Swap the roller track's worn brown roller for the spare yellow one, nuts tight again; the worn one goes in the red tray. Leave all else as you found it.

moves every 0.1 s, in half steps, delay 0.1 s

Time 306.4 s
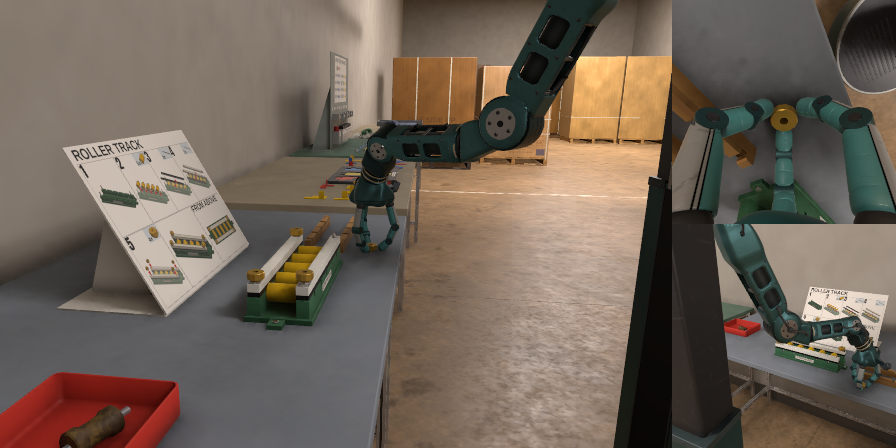C513 R520581547500600500536500407025t500480653i519511653m482510653e576510489

Rt500504498i496498497m505497497
Rt500511496i490494494m513492494
Rt500513494i487492492m516491492
R500498500t500511495
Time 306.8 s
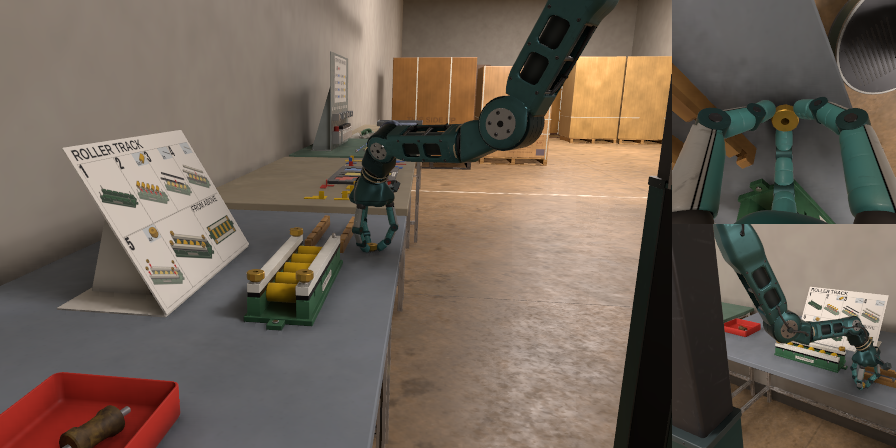C513 R520581547500600500536500407022t500482652i517510652m483510652e576510489

R500488500
R500476498500498500500
R500460498500494500500
R498450496500490500500
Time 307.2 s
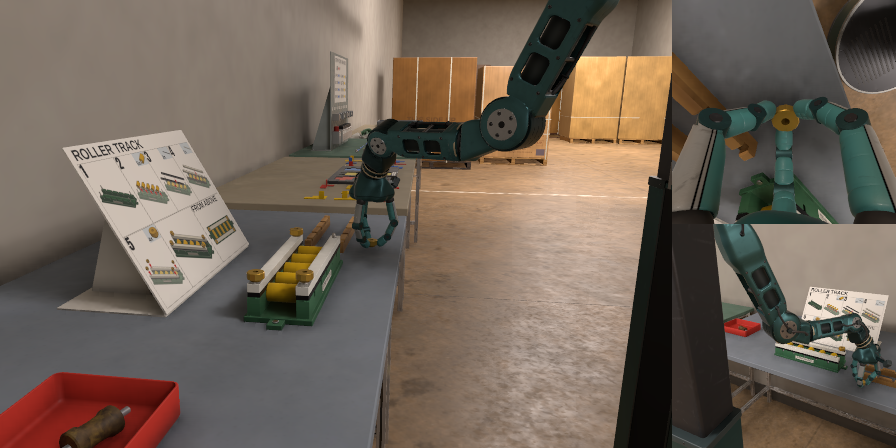C513 R520577546500600500537500407021t500482652i517510652m483510652e576510488

R491440488500482500500
R481436473500476500500
R466444453498472500500t500511495i486492493m515491492
R455458434498468500500t500513494i484491491m517490490
